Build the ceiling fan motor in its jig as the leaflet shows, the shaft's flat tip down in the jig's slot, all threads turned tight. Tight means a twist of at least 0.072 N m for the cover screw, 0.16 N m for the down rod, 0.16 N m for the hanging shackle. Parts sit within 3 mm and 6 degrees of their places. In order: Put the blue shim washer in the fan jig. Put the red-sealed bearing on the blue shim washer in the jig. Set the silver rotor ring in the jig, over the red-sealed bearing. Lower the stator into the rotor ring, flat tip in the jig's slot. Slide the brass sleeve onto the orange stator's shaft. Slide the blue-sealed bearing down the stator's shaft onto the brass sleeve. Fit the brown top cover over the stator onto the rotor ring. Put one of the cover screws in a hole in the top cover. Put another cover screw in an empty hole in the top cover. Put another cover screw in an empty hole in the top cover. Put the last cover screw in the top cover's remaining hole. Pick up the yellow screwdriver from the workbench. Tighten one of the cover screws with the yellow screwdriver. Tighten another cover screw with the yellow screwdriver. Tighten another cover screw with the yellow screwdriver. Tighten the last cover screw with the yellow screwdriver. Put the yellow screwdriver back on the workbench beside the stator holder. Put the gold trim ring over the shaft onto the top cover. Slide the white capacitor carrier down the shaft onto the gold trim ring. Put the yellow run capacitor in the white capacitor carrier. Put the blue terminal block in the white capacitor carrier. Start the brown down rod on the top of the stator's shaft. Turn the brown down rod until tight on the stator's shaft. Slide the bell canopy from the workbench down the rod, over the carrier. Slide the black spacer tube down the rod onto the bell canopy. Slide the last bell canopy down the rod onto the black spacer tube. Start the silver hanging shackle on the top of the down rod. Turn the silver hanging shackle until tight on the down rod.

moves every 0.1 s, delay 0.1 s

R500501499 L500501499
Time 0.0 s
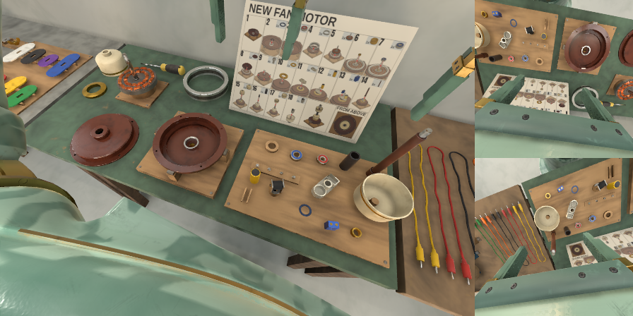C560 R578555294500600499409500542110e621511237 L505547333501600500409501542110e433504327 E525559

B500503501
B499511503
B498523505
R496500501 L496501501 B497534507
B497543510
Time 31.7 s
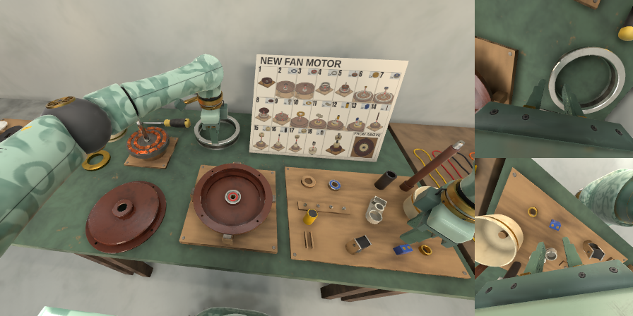C551 R595610286500600500419500441035e634564225 L479613367501600500500500600034e433555311 E506550

R527514492500537500500e497506477
R527514492500537500500e496508477
R526515492500537500500e493513480
R523514493500533499500e492515484
R514509495499520499500
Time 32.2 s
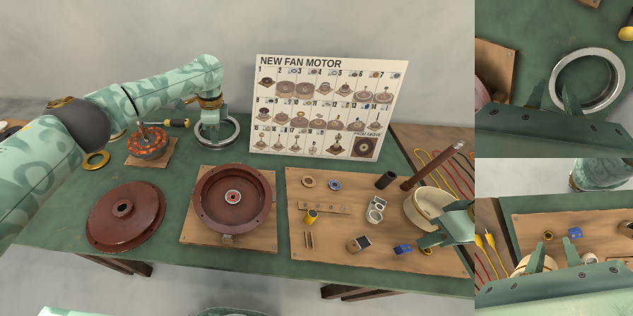C551 R608616282499600500400499498035e632568215 L479613367501600500500500600034e433555311 E506550

hold
R500501499500501500500
hold
hold
hold
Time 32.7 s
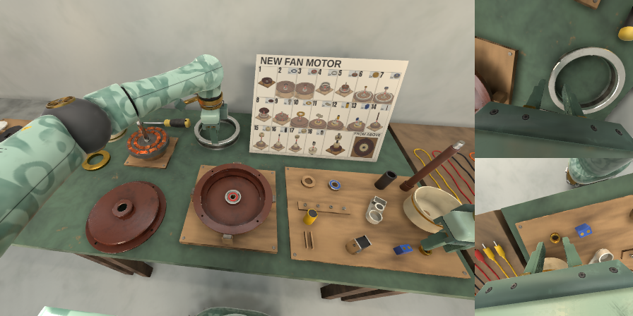C551 R610617282500600500400500510035e630571213 L479613367501600500500500600034e433555311 E506550

hold
L499501500
hold
L499501499
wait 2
L499503500
L499512499
L499522497
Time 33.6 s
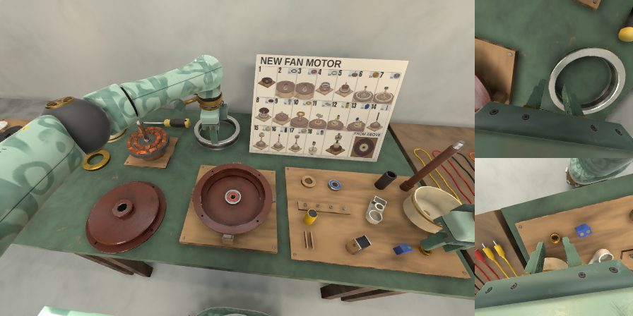C551 R610617282500600500400500509035e630571213 L479614367501600500500500600034e433555311 E506550

L500527497
L500524499
L500515500
L500506500
hold
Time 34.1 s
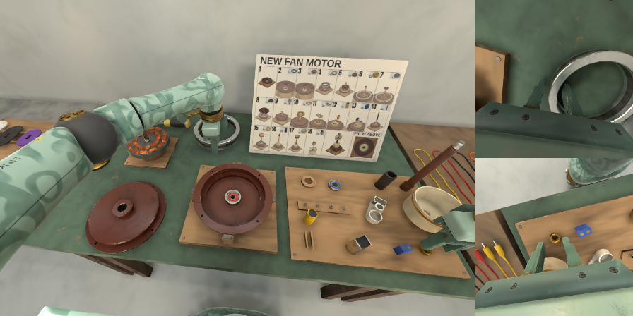C551 R610617282500600500400500509035e630571213 L478624366500600500500500600034e434560309 E506550

hold
R500501500 L500501500500500500466
hold
hold
hold
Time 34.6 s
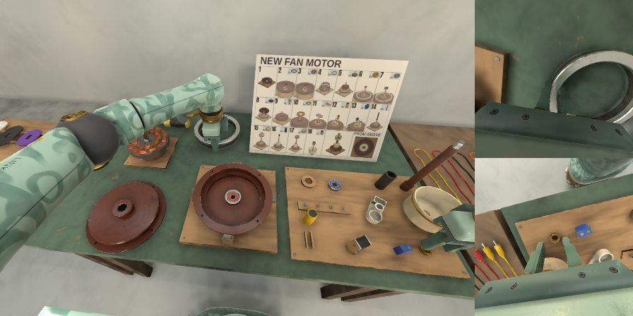C551 R610617282500600500400500509035e630571213 L478624366501600500500500600013e434560310 E506550

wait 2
L500487499
L500474496
L503462489502500500500
L505456479e475477502
L507459470e473477500
L508467465503501500500e476480499
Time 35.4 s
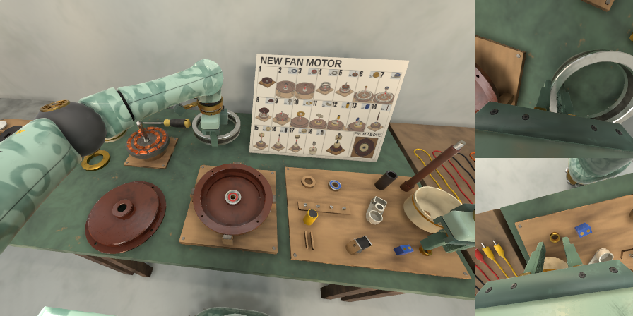C551 R610617282500600500400500509035e630571212 L480610359500600499499501600013e426552310 E506550

L509477460503501500500e479484498
L510483458e482487498
L510490455e486490498
L511495454e490492498
L511497454503501500500e493493499
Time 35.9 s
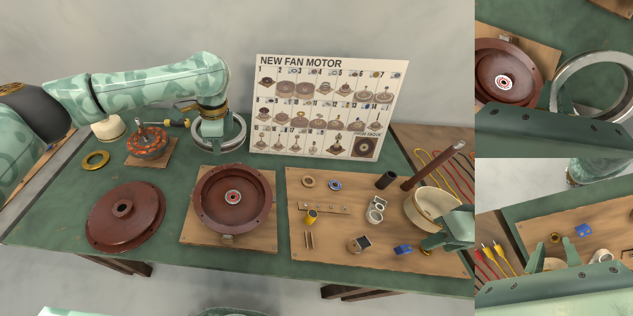C551 R610617282500600500400500509035e630571212 L484602340500600500499500600013e419548309 E506550

L511497454e497493500
L510497454e501493501
L510497454e503492501
L510497453503500499500e507492502
L511496454e511491503
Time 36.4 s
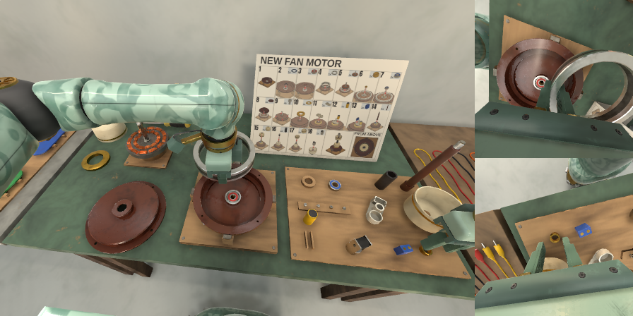C551 R610617282500600500400500509035e630571212 L490603315500600501499499600013e419545309 E506550

L511497454503501500500e517490504
L510497457e520490504
L507498469e516492503
L504498484e509494502
L501497495e504494501
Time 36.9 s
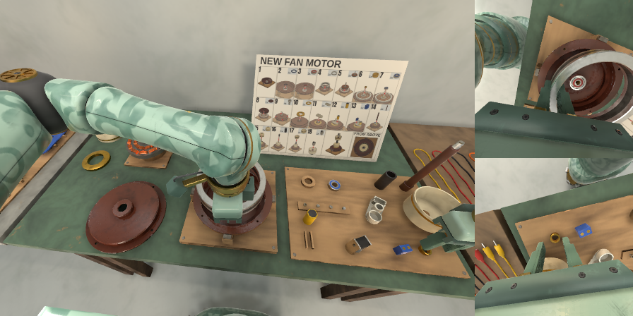C551 R610617282500600500400500509035e630571213 L495603296500600502499498600013e425544311 E506550

L500497499e502494501
Le500494501
L500498500504500500500
hold
L500498500504500500500
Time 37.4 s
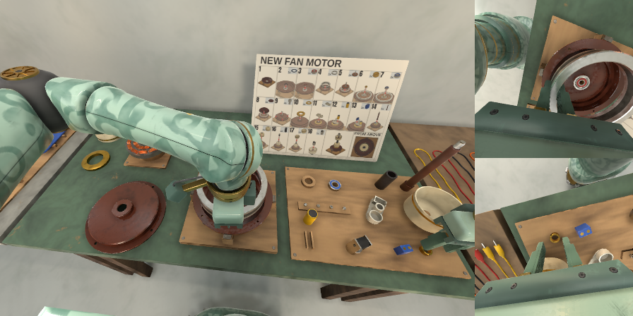C551 R610617282500600500400500509035e630571212 L495602294500600502500498600013e426543311 E506550

hold
hold
L501509500502500499500
L502520501501500499500
L501522500500500499500
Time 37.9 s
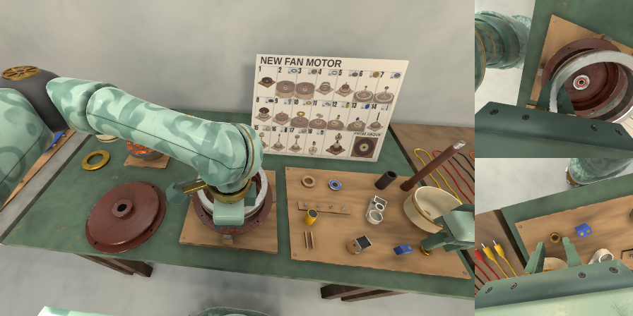C551 R610617282500600500400500509035e630571213 L496604294501600504500496600013e426544311 E506550

L500515501
L500506500
hold
hold
hold
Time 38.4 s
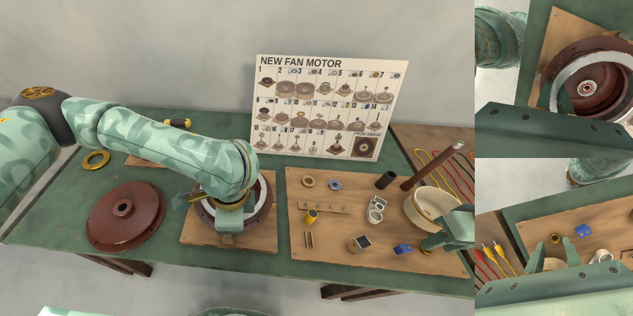C551 R610617282500600500400500509035e630571213 L496611294502600503499497600013e426550311 E506550

L500501501501500501509
hold
L500503501498501501510
hold
L499503499
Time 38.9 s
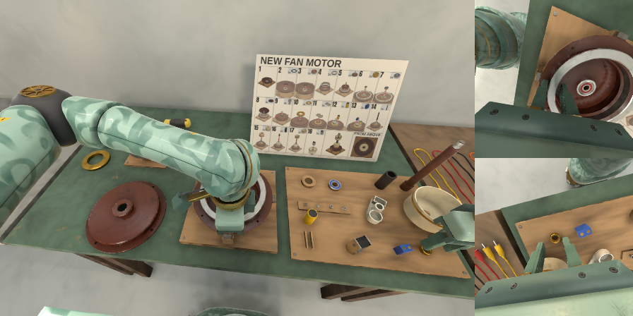C551 R610617282500600500400500509035e630571213 L496611295501600502500498600024e426550311 E506550

hold
hold
L499503499500500500490
hold
hold
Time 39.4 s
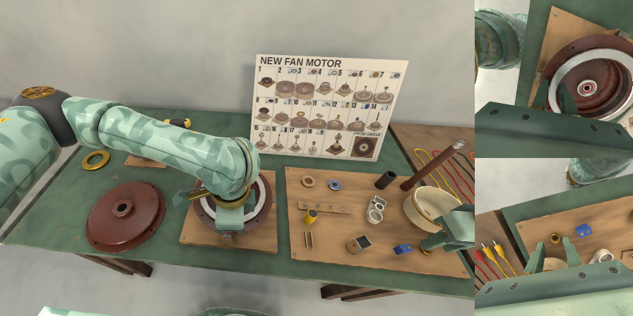C551 R610617282500600500400500509035e630571213 L496611294502600501500499600014e426550311 E506550

L499503501501499500504
hold
L499503500500500500508
hold
hold
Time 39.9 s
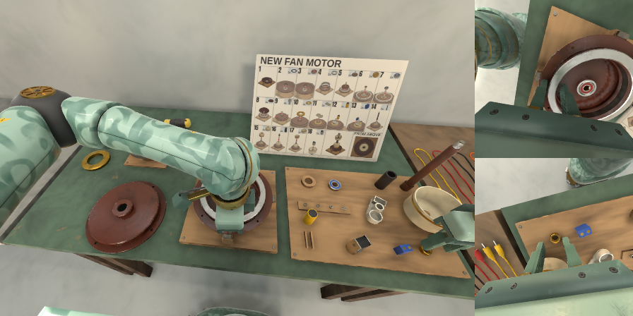C551 R610617282500600500400500509035e630571213 L496611295502600502500498600026e425550311 E506550

L499503499
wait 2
L499489499
L498475500
L491464507
L483464515500501501503
L472474526
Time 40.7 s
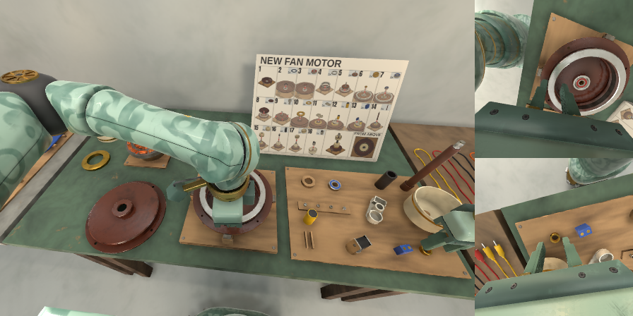C551 R610617282500600500400500509035e630571213 L493599297502600502500498600026e421539311 E506550

L464487534499501500500e459497487
L460494539500501500500e458504485
L460495539500502500503e462503484
L461494538e467501484
L460494538500501501500
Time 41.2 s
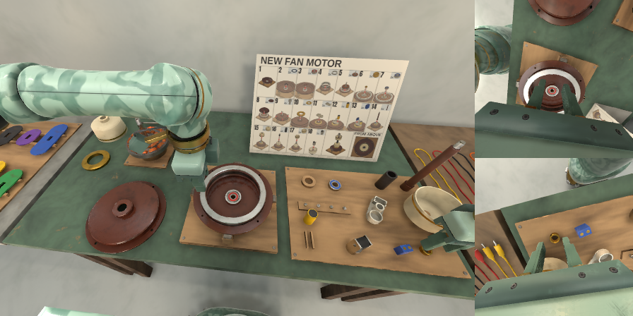C551 R610617282500600500400500509035e630571212 L477593313502600501503499600032e404539304 E506550

L460495538500501501500
L460495539500502501504
L461495539
L460494539
L460494539501501500500
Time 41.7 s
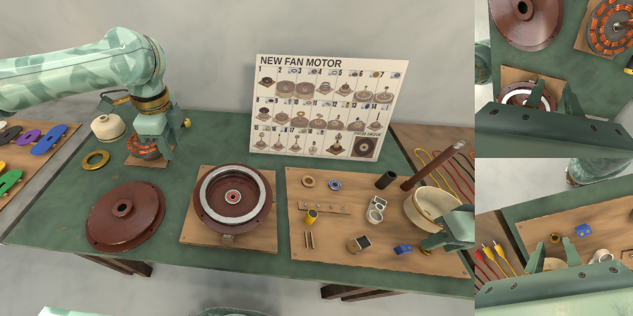C551 R610617282500600500400500509035e630571213 L456589332501600500505500600036e392540297 E506550

L460494539501502501500
L461495539
L461495539500501501500
L461495539
L464494536501501500500
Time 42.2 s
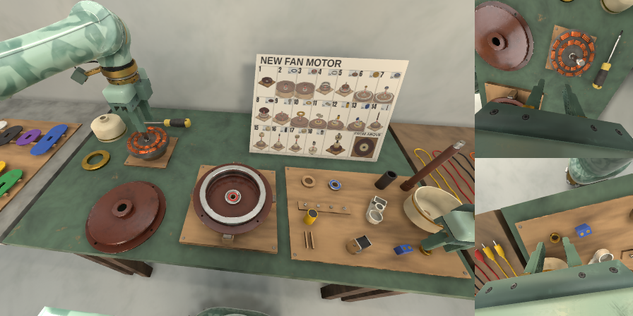C551 R610617282500600500400500509035e630571213 L434586352501600500507500600036e390540296 E506550

L477497523
L491500509501501501500
L500501501
hold
hold
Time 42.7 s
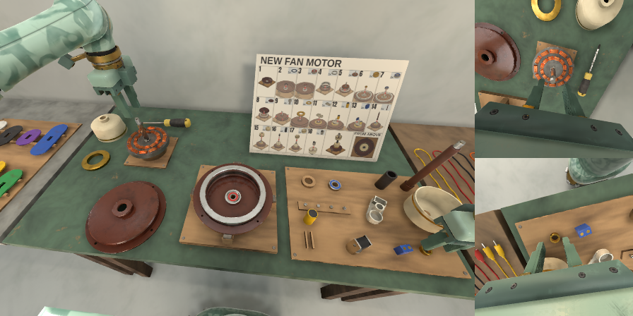C551 R610617282500600500400500509035e630571213 L424584362501600500509500600036e393540298 E506550

hold
L501513499
L501525498
L501532498
L500530499
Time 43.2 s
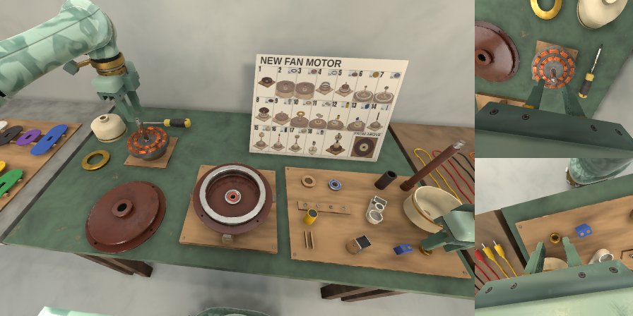C551 R610617282500600500400500509035e630571213 L424589362500600500509500600036e393543297 E506550

L500529500
L501527500
L501518499
L500507499
hold
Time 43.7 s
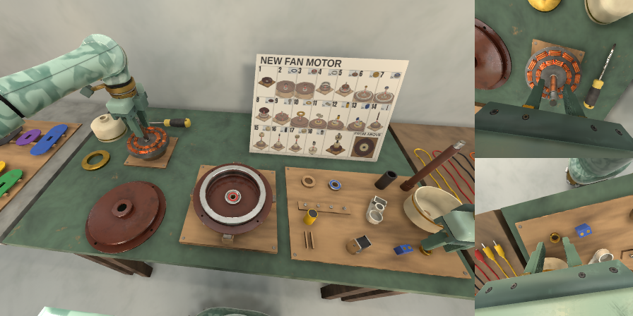C551 R610617282500600500400500509035e630571212 L424602362500600500509500600036e393549297 E506550

hold
L500501500500500500464
hold
hold
hold
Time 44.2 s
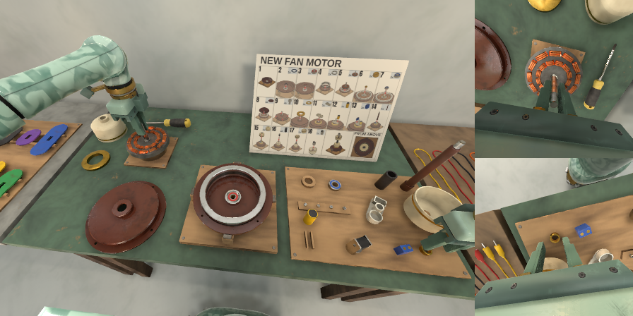C551 R610617282500600500400500509035e630571213 L424602362500600500509500600014e393549297 E506550

hold
hold
L500490500
L500478500
L500461501
L502447498
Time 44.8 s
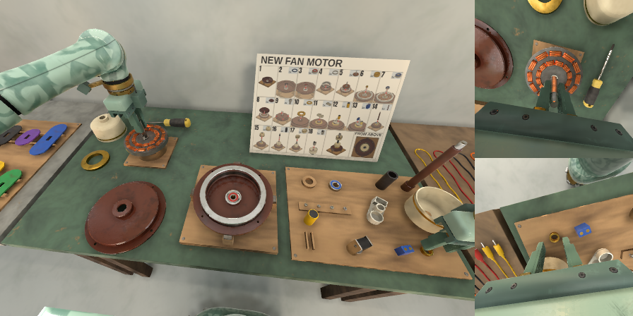C551 R610617281500600500400500509035e630571212 L424596361500600499509501600014e393546297 E506550

L509448493
L519459487502502500500
L530477480501503499500
L537489475501503499500
L540495472
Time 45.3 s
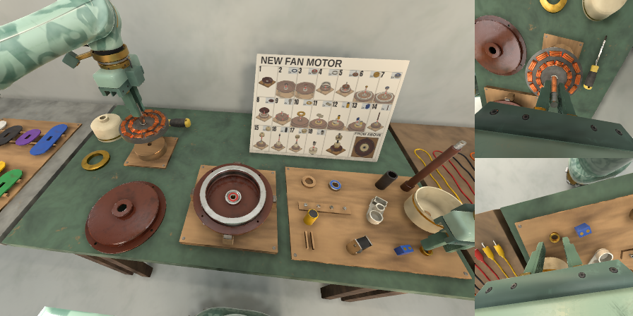C551 R610617281500600500400500509035e630571212 L433581356500600500511500599014e393539297 E506550

L540496471500502500500
L540496471500503500500
L539496471500503500500
L539495471500503499500
L540496471500503499500
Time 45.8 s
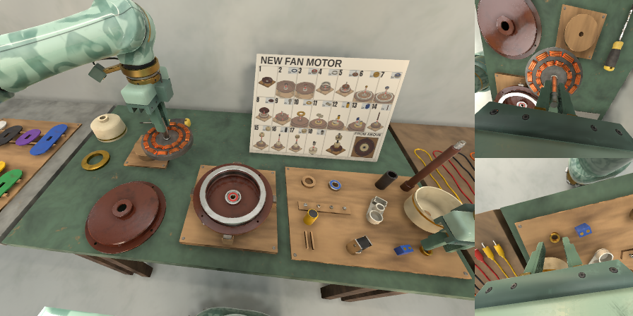C551 R610617281500600500400500509035e630571212 L455582340500600500516500599014e396536300 E506550

L540496472500503500500
L539497472500502500500
L539496472500502500500
L538497471500503500500
L538497471500503500500
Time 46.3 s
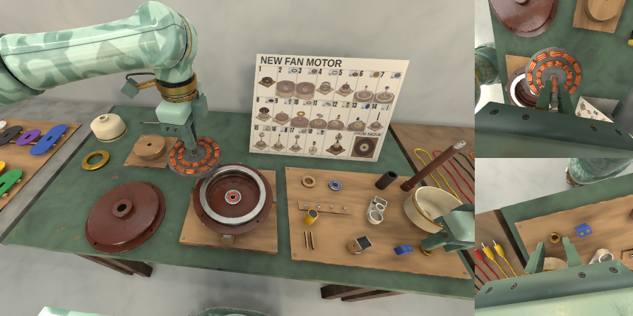C551 R610617281500600500400500509035e630571212 L476582326500600500520500598014e407534305 E506550

L538497472500502500500
L539496472500502500500
L536497473500503500500
L525497481
L512496491e510500502
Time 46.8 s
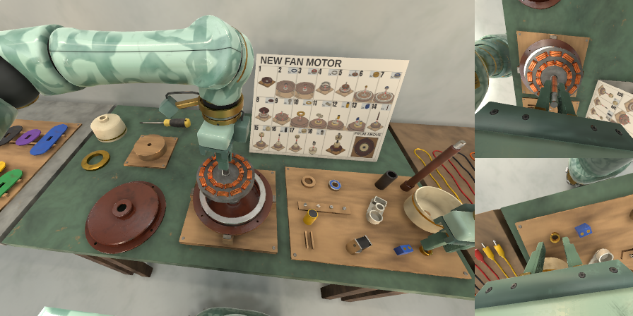C551 R610617281500600500400500509035e630571212 L493583314500600500524500597014e420531310 E506550

L503496498e504502501
Le500499500
hold
hold
hold
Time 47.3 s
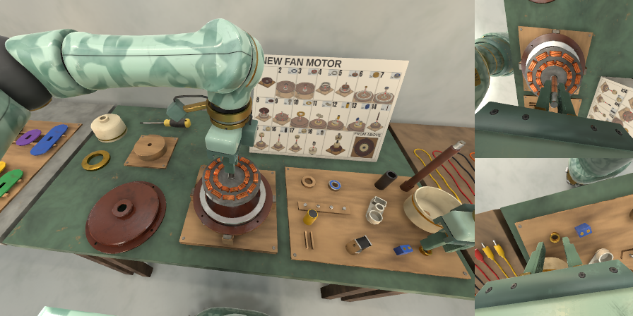C551 R610617282500600500400500509035e630571212 L495583313500600500524500597014e423532310 E506550

hold
L501508498
L501519498
L501523497500499500500
L500519498
L500514498
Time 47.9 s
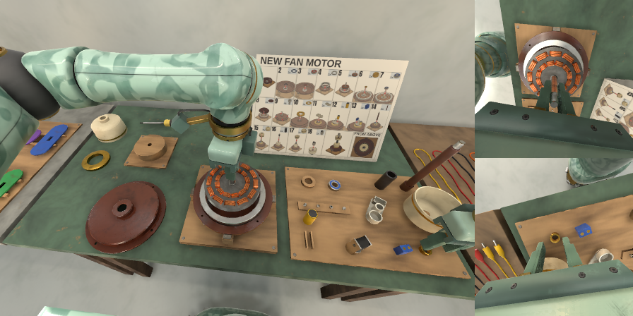C551 R610617282500600500400500509035e630571212 L496590313501600500523499597014e424538311 E506550

L500510498
L500504499
hold
hold
hold
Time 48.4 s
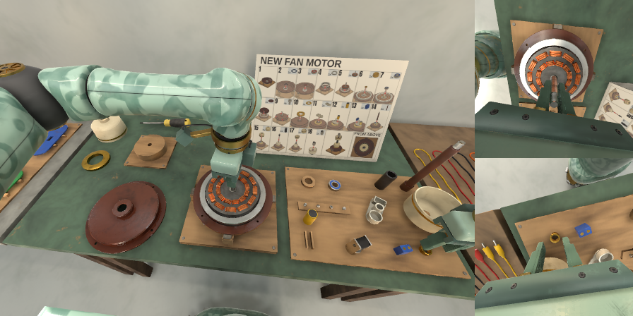C551 R610617282500600500400500509035e630571212 L496596313500600500523500597014e424542311 E506550

hold
L500502499
L500507499
L500509499
L501506499
L500504500
hold
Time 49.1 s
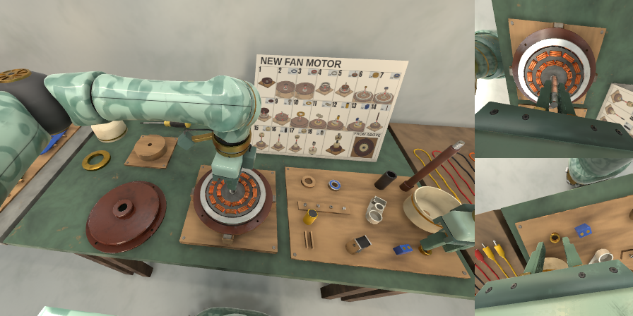C551 R610617282500600500400500509035e630571213 L496599313500600500523500597014e424544311 E506550

hold
L500504500500515499500
L500504500500529499500
L500504500500536499500
L500504500501534500500
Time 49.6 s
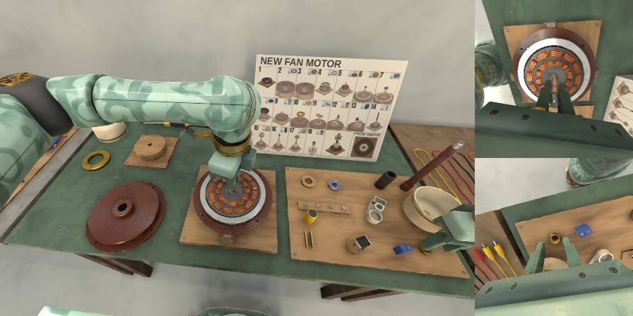C551 R610617282500600500400500509035e630571213 L496599313500600500542500591014e424546311 E506550

L500503499501522500500
hold
hold
hold
L501502500500500499522
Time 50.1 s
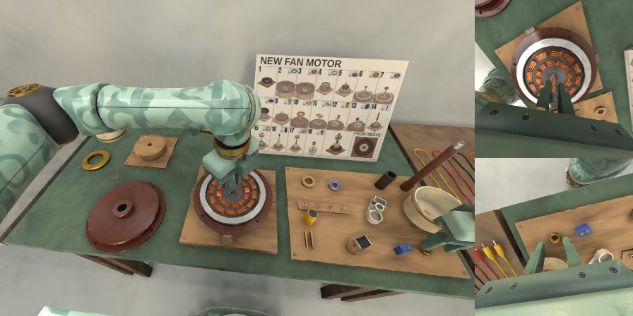C551 R610617282500600500400500509035e630571213 L496600313500600500569500573014e424549310 E506550

hold
L500502499500500500500
hold
hold
hold
R498509500 L500488500
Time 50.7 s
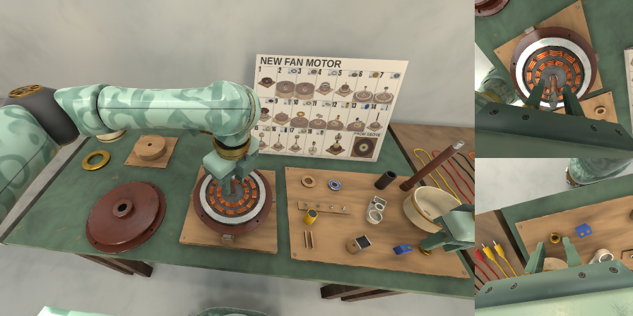C551 R610617282500600500400500509035e630571213 L496601313500600500569500573036e424549310 E506550

R497516499 L499473500500500500503
R498517499 L497460500
R499513499 L492457499500499500505e493467499
R499507500 L477471497500498500500e478478495
R500503500500500500465 L460491495500497500506e461493489
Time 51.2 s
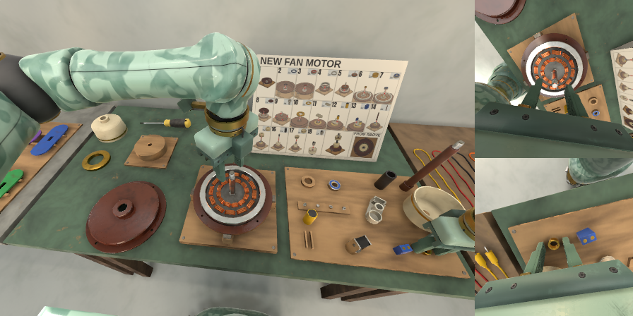C551 R609624282500600500400500510035e628575212 L492583313501600501568499573044e419537310 E506550

L449507495e452505484
L448514495499497500506e451511480
L449520495499497501500
R500500500 L451523495500497501506
L451525495500497501500
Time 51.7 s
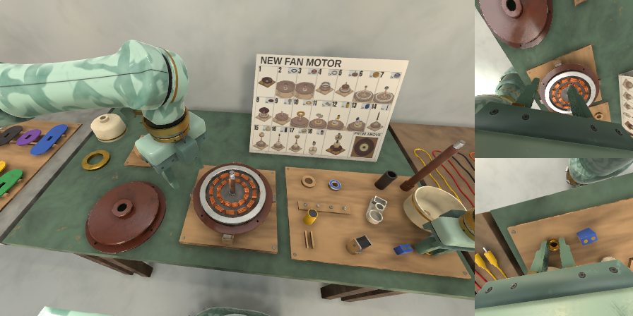C551 R609623281500600500400500510021e628574212 L466590310501600501564499577062e395542299 E506550

L452526495500497500504
L453526495499498500500
L453526495500498500500
L453526495500497501500
L453526495500497501500
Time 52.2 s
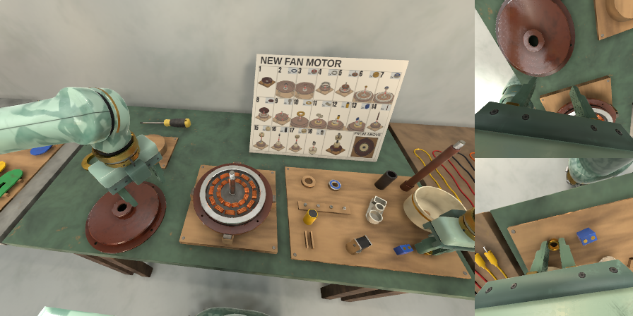C551 R609623281500600500400500510021e628574212 L444601308501600500561499579066e378548283 E506550

L453526496500497500500
L456524496500497500500
L471515497
hold
L500501500
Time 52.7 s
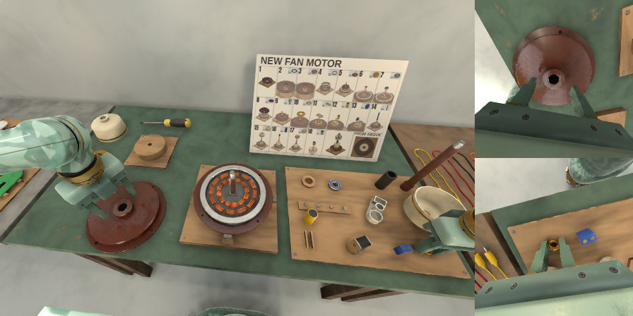C551 R609623281500600500400500510021e629574212 L424612306501600500557500582066e367548263 E506550

hold
hold
hold
R495485501500489500500
R489471503500478500500
R476470506500470500500
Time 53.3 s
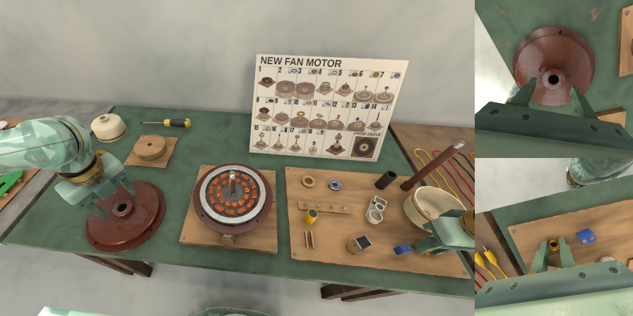C551 R608621282500600500400500504021e629573213 L424612306500600500557500582066e366548263 E506550

R464478507500466500500
R459483509500464500500
R457486509500463500500
R456487510500463501500
R455487510500463501500e492507544
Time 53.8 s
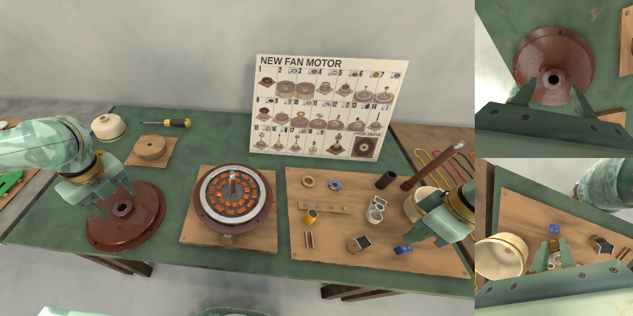C551 R592609285501600500415501447021e634564228 L424612306500600500557500582066e367548263 E506550

R456486510500463500500e491499548
R456486510500464500500e489492550
R456487510500464501500e486489550
R456487510500463501500e483487550
R456487510500463500500e479486550
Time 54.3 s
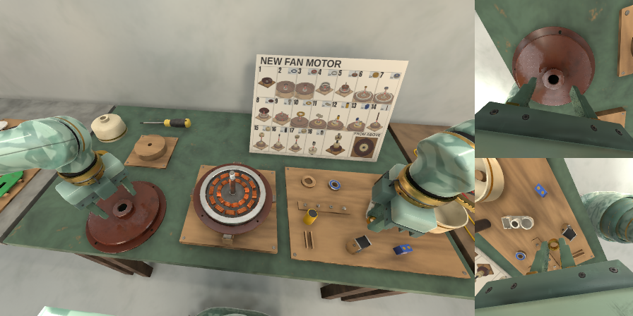C551 R569602290500600500466500406021e628563252 L424612306500600500557500582066e367548263 E506550

R456486510500464500500
R456486509500464500500
R456487509500464501500
R456487509500464501500
R456488509500464500500
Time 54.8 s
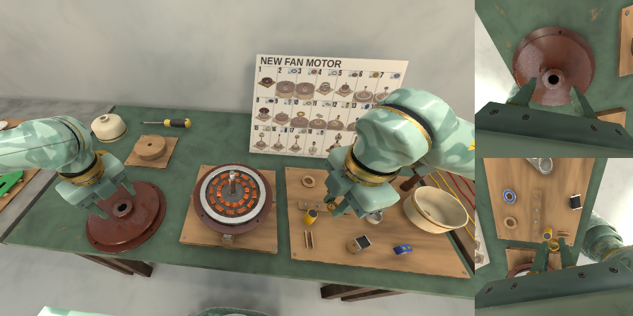C551 R546595295501600500531500405021e614557277 L424612306500600500557500582066e367548263 E506550

R456489509501463500500
R456490509500463500500
R456491510500464501500
R456492510500464501500
R455493510500464501500
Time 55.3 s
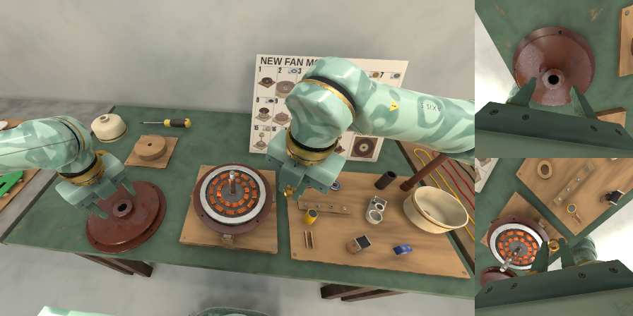C551 R523589300501600500583499444021e593548293 L424612306500600500557500582066e367548263 E506550

R455494509500464500500
R455494509501464500500
R458494509501466501500
R471496507500476501500
R486498504500488501500
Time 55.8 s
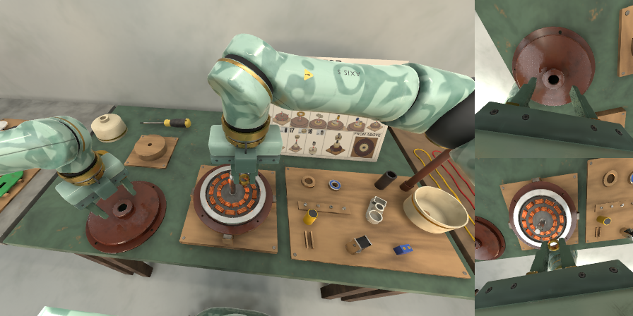C551 R500585305501600500600499506021e572539301 L424612306500600500557500582066e367548263 E506550

R496500501500496501500
R499501500
hold
hold
hold
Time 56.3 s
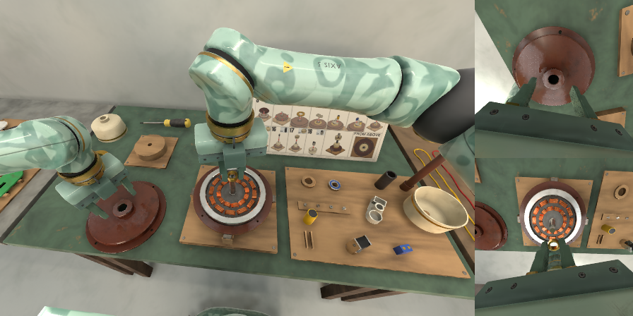C551 R496584306500600500599500517021e568538301 L424612306500600500557500582066e367548263 E506550

hold
R501501499
hold
R501501500
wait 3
R499503509e499503500
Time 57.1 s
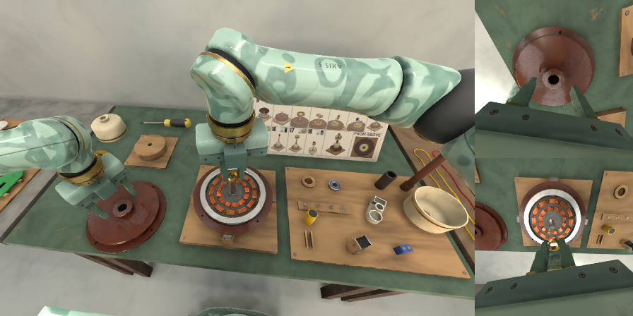C551 R497585306500600500599500517021e568538301 L424612306500600500557500582066e367548263 E506550

R498507517
R498515513
R500521505
R500519500
R500515499
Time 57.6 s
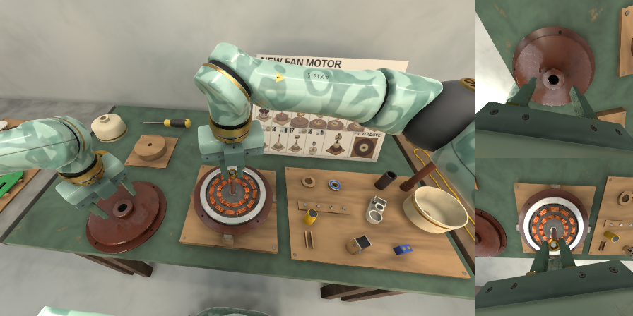C551 R496591311500600500599500517021e567541301 L424612306500600500557500582066e367548263 E506550

R500508499
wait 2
R501501499
R501499500
R501500500
R501503499
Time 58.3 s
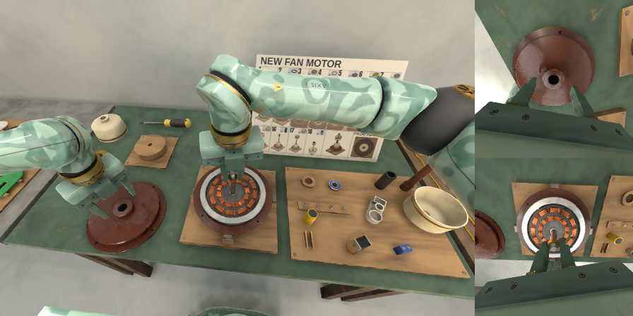C551 R496593311500600500599500517021e568543301 L424612306500600500557500582066e367548263 E506550

hold
hold
hold
R500500500
R500498500
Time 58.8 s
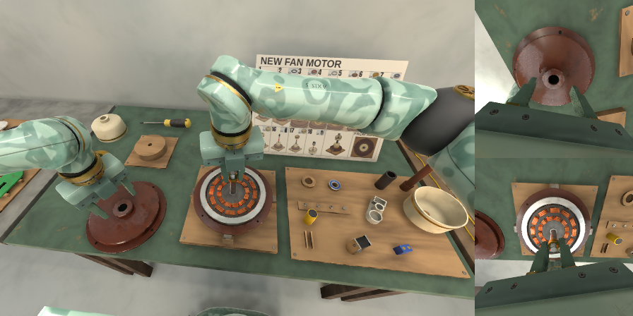C551 R496594311500600500599500517021e568544301 L424612306500600500557500582066e367548263 E506550

R500499500
R500503500
hold
hold
hold
